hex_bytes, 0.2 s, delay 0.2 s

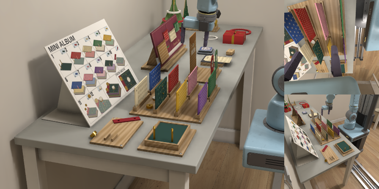R 212 473 1644, -5 99 11, 95 9 -31, 72. Camera 683, -1 38 93, 100 2 0

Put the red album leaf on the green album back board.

8077DB80D7EE8118C6872
